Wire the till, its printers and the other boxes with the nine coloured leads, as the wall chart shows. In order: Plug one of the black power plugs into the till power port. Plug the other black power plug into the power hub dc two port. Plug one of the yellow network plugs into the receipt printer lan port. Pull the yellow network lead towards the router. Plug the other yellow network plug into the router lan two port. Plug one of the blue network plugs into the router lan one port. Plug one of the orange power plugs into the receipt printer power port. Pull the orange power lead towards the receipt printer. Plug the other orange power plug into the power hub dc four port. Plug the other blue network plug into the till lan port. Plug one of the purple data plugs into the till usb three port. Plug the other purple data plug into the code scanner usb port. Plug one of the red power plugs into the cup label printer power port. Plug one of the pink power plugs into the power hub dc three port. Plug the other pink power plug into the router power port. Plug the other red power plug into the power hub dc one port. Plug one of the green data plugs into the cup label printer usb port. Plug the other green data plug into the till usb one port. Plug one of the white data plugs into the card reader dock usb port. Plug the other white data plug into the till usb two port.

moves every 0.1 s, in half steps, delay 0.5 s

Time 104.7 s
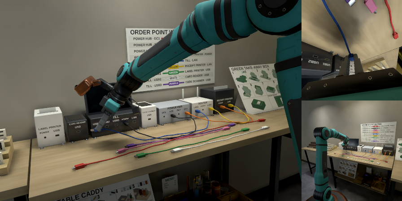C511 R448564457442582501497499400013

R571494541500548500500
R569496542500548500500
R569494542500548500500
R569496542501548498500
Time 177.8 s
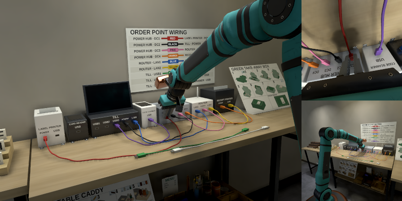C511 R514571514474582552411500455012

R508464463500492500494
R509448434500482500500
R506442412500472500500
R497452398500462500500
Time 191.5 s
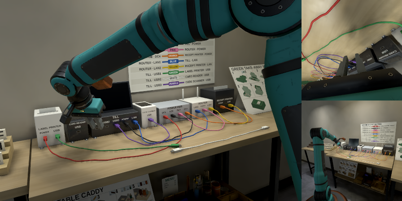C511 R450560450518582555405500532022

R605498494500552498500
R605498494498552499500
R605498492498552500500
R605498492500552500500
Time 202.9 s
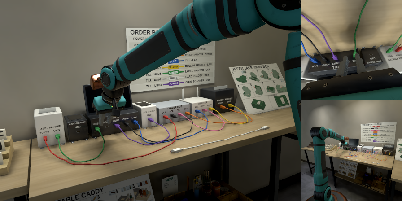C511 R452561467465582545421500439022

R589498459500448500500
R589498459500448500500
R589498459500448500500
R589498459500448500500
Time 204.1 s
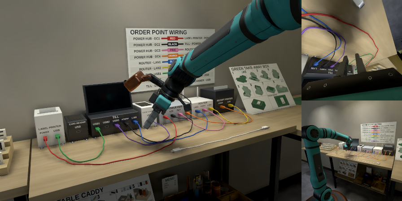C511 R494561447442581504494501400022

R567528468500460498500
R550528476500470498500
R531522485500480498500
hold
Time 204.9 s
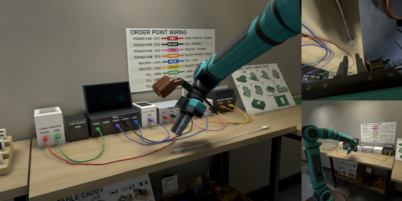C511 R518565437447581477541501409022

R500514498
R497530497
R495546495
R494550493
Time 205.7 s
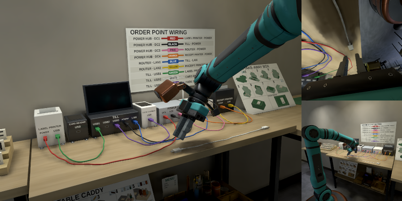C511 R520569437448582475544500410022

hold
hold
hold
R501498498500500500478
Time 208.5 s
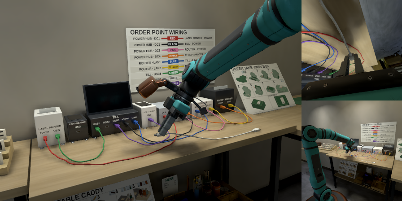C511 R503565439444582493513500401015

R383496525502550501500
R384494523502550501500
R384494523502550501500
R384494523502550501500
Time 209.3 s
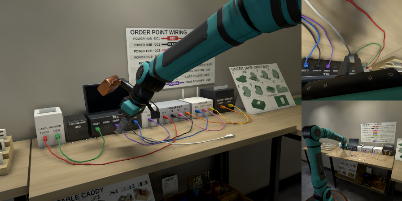C511 R467564447449583523459500409015

R413522534502548501500
R429534539502546501500
R446536541502540501500
R458532540500532502500
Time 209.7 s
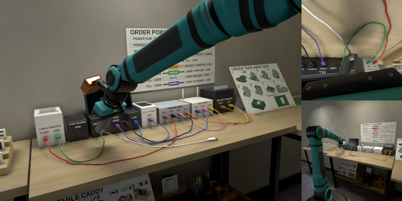C511 R448563451457583536436501423015

R473520533500520500500
R485508524
R494502512500504500500
R499496504
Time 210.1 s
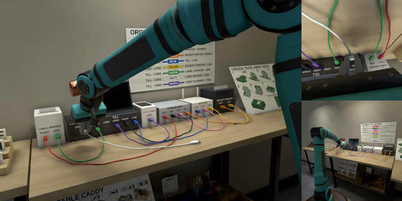C511 R433566456468582547418500442015

hold
hold
hold
hold
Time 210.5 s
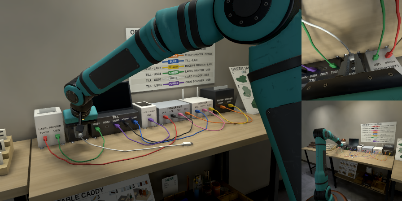C511 R427571461474582551411500454015

hold
R504496499
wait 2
R498496511
R495494522
R491494531
R491496531
R488496529
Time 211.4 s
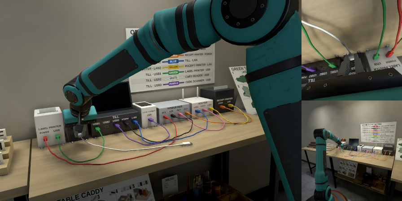C511 R427571462474582551411500455015

R490498527
R489498525502500501500
R493500522
R494500518
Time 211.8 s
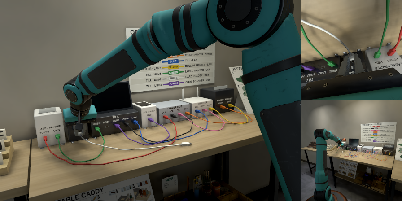C511 R426571465475582551411500455015

hold
hold
hold
R499498504
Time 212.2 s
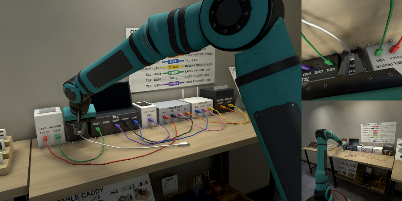C511 R424571469475583551411500455015

R500498502
R502496500
R503496497
R505496497
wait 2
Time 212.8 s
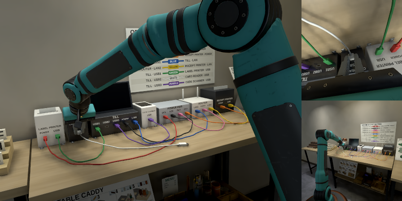C511 R424571470475582551411500455015

R505496497500500500513
hold
R503496497
hold
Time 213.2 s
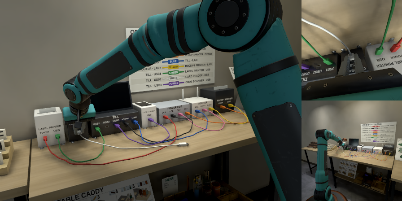C511 R424571470474582551411500455015

R501494498
R509482488500504500500
R521466475500508500494
R540452460500518500500
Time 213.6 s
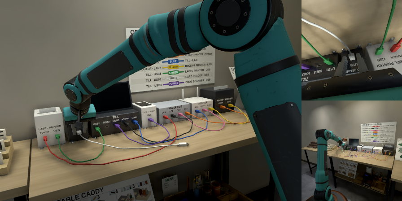C511 R424571469474582551411500455028

R557446452500526500500
R573452452500536500500
R583464458500544500500
R587478470500548500500
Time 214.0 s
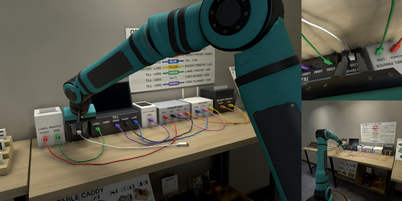C511 R424570469474582551411500455028

R590486479500550500500
R593494485500550500500
R593496487500550500500
R595496486500550498500
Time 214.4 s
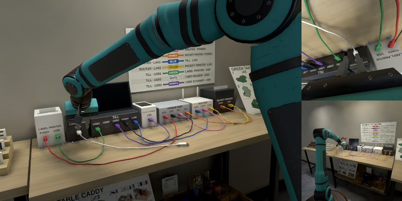C511 R431563463480582554406500466022

R595498486500550498500
R594498489500550498500
R595498486500550498500
R594498489500550498500
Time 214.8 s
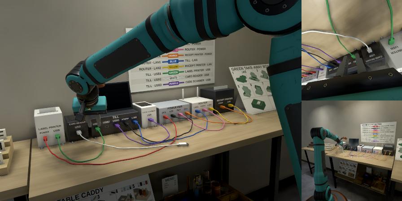C511 R445561459495582557400499492022

R593498487500550500500
R594500489500550500500
R595500486500550500500
R595498486500550498500
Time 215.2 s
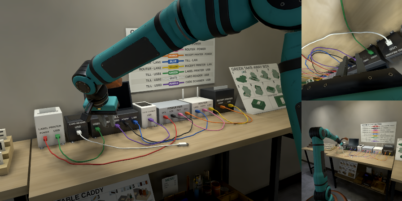C511 R459561457510582556402499519022

R593498487500548498500
R593498487500550498500
R593500487498548500500
R593498487498550500500
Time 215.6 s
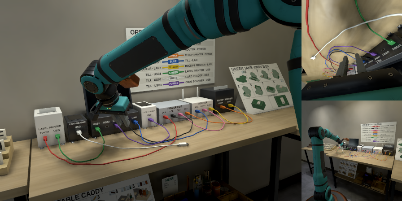C511 R474561455525582552410499544022

R593498487500550500500
R593498485500550498500
R593498485500550498500
R591502487500550498500
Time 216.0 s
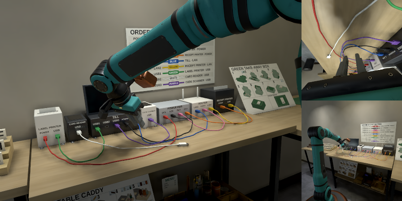C511 R488561453538582543425499566022

R589506488500548500500
R583516487500546500500
R573524487500544500500
R557526489498536500500
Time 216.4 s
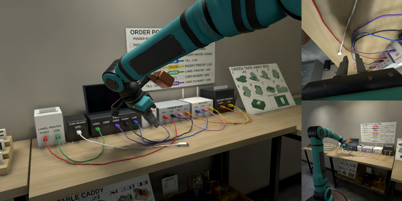C511 R503561452548582532446499584022

R539522493498526499500
R524514497500516498500
hold
hold
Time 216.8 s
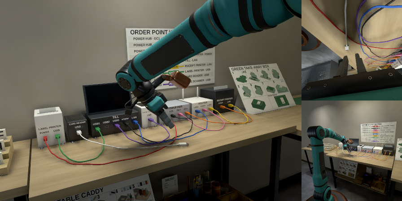C511 R517562450554582518470499595022

R503498497500500500500
R501498498
hold
R502506500
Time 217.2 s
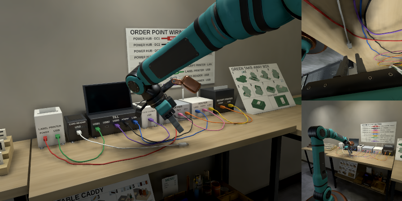C511 R524566449557582508486500599022

R504522499
R503538497500502500500
R503548497
R503548497500502502500
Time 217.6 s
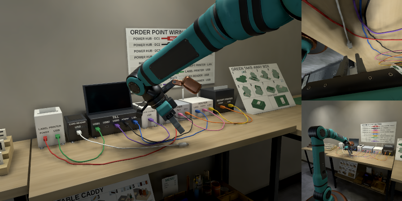C511 R525567449557582507487500599022

R503544497
R503536497
R502526500
R502516500
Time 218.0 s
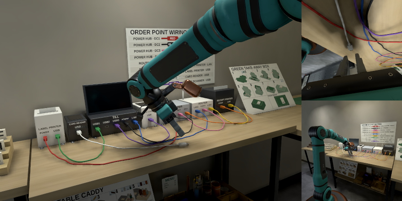C511 R525570448557582507488500599022

hold
hold
hold
R501498498500500500477
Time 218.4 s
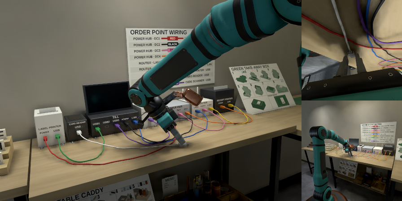C511 R525578448557582507488500599022

hold
hold
hold
hold
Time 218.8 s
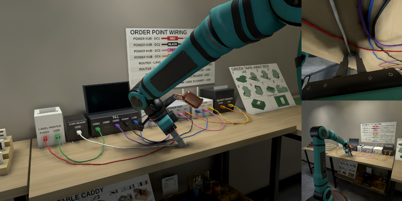C511 R525579448557582507488500599022

R500498500
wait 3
R498482500500496500500
R494464501500490500500
R482444504500480500500
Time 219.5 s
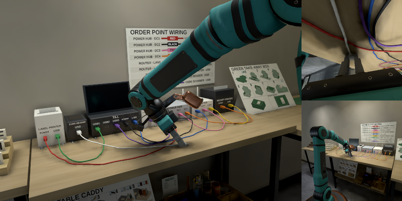C511 R525579448557582507488500599015

R473432508500468500500
R460432511500460500500
R452438515500452500500
R444456517500450500500
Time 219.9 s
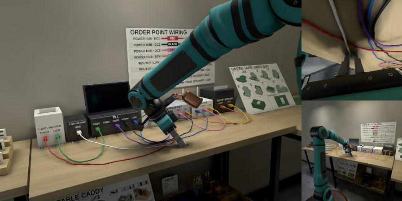C511 R525578449557582507488500599015

R439470518500448502500
R435482519502448501500
R433490520502448501500
R431494520502448501500
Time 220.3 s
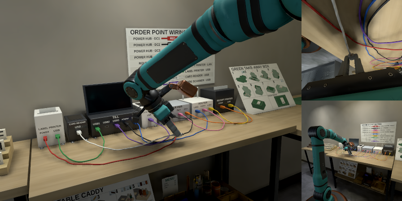C511 R520569450555582516471500596015

R429496521500448500500
R429496521500448502500
R429494521500448502500
R431494522500448502500
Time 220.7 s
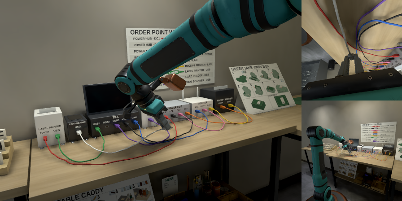C511 R510564453548582531446500584015

R431494520500448502500
R431496520500448502500
R431496520502448501500
R431494520502448501500
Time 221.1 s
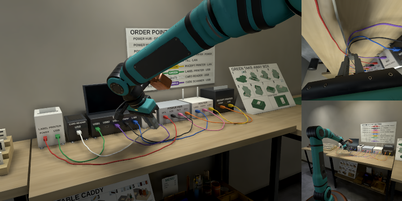C511 R499564456538582543424500565015

R431494520502448501500
R431494520500448502500
R431494520500448502500
R431496520500448500500
